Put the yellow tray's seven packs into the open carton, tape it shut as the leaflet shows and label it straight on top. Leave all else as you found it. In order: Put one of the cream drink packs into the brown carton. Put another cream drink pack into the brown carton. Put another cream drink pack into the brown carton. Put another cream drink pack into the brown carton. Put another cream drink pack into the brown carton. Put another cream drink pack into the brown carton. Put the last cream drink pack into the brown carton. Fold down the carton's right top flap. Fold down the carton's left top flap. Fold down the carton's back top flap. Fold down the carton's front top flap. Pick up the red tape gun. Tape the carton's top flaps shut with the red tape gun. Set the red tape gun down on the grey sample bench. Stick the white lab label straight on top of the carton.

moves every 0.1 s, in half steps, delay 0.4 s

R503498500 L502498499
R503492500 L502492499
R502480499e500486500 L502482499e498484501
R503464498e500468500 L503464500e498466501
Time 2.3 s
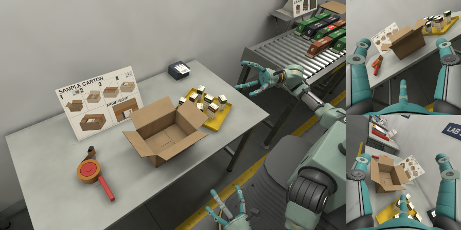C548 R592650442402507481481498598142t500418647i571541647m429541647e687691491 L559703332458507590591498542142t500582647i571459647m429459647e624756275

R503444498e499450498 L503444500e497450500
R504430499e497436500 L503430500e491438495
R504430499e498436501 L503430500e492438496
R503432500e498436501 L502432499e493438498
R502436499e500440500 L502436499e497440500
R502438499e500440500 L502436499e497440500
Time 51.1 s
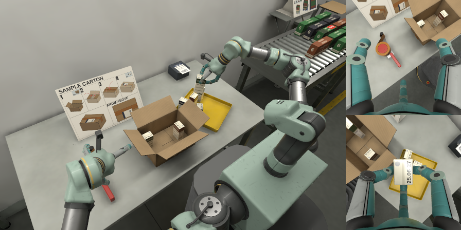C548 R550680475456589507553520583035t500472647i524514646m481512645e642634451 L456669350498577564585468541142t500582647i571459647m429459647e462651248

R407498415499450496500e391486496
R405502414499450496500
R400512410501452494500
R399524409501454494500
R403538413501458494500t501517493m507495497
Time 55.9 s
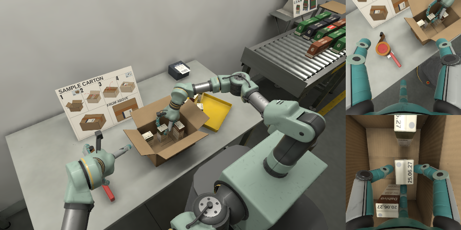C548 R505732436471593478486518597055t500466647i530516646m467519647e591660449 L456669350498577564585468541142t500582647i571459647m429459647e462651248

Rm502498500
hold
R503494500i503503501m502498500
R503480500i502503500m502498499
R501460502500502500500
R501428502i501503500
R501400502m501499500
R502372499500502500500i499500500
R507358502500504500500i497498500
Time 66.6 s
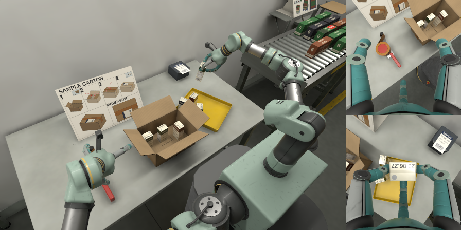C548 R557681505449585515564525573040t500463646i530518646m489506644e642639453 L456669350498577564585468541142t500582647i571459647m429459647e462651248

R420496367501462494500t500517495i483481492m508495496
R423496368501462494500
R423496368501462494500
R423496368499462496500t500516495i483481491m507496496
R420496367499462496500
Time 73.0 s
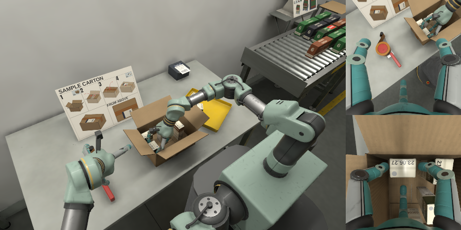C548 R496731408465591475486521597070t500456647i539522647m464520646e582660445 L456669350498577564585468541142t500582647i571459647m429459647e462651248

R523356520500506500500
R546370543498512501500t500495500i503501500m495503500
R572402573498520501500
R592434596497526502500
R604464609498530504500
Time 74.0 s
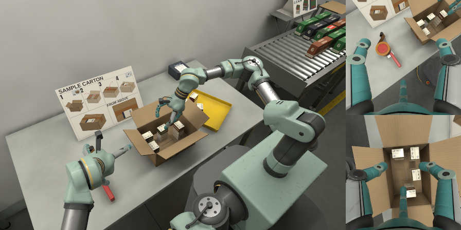C548 R510695424460590480499522598077t500453646i540523647m460523646e605639452 L456669350498577564585468541142t500582647i571459647m429459647e462651248

R612498616500532503500
R612500616498532504500
R613500617498532504500
R612506616498532504500
R609524611500532503500e588522483
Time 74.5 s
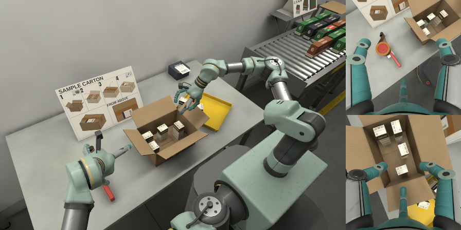C548 R531695446455588488519523595077t500453646i540523647m460523646e630642455 L456669350498577564585468541142t500582647i571459647m429459647e462651248

R598548601500528503500e573530484
R578574578500522503500e551534488
R554590554501516502500e531544494
R532586531e512540499
R515570513e501534502
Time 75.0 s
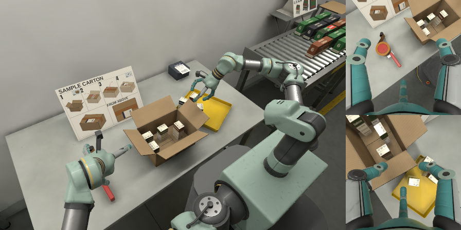C548 R551697469451587497538525589077t500453646i540523647m460523646e650646452 L456669350498577564585468541142t500582647i571459647m429459647e462651248

R508542504500502500500e498520501
hold
hold
hold
hold
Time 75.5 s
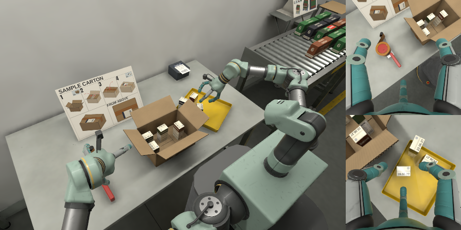C548 R560712478450587501546525585077t500453646i540523647m460523646e654653451 L456669350498577564585468541142t500582647i571459647m429459647e462651248

hold
hold
R499498498
hold
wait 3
R502514499
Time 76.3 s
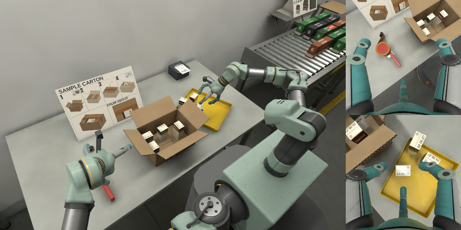C548 R560714478450587501546525585077t500453646i540523647m460523646e654653451 L456669350498577564585468541142t500582647i571459647m429459647e462651248

R502532499
R502558499500498500500
R502576499
R503580498501496502500
R503574498i499500500
R503560500t500505500i493497499m506496500
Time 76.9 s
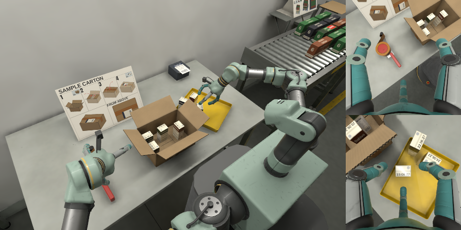C548 R560716478450587501546525585077t500453646i540523647m460523646e654655451 L456669350498577564585468541142t500582647i571459647m429459647e462651248

R502546499t500503500i498499500m502499500
R502530499t500507499i492496499m508495499
Rt500499500i502501500m499501500
Rt500499500i502501500
Rt500503501i497498501m502499501
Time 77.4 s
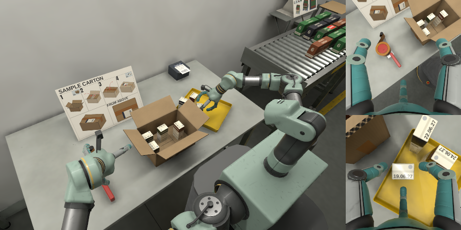C548 R560731478450586500544525586072t500455646i538522646m462522646e652661451 L456669350498577564585468541142t500582647i571459647m429459647e462651248

Ri496498500
hold
Rt500505500i495497500m504498500
Rt500506500m504497500
Rt500501500i499499500m505497500
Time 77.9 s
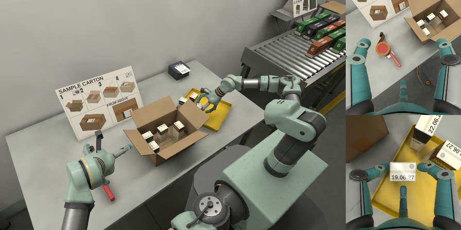C548 R560734478450586501544525586067t500459647i536521647m464521646e652663451 L456669350498577564585468541142t500582647i571459647m429459647e462651248

Ri501500500m505497500
Rt500499499m505498500
Rm505498500
Rm505497500
Rm504497500
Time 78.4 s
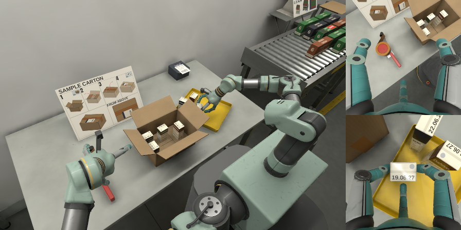C548 R560734478450586501544525586057t500462647i532519647m471517647e652663451 L456669350498577564585468541142t500582647i571459647m429459647e462651248

Rm504497500
Rm505497500
hold
Rm505497500
Rm505497500
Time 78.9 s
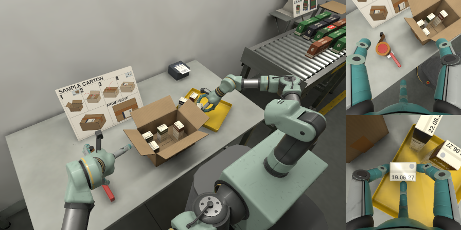C548 R560734478450586501544525586053t500461646i533519647m477513647e652663451 L456669350498577564585468541142t500582647i571459647m429459647e462651248

Rm505497500
Rm505497500
Rt500504500i495497499m505498498
Rt500511498i486492496m511494494
Rt500517496i479488493m517490489
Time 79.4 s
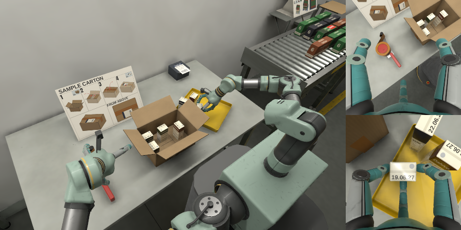C548 R560734478450586501544525586048t500461646i533519647m484509647e652663451 L456669350498577564585468541142t500582647i571459647m429459647e462651248

Rt500517495i480487492m516490489
hold
R502496499500500500500i483486492m514491491
Rm513492492
Ri483485492
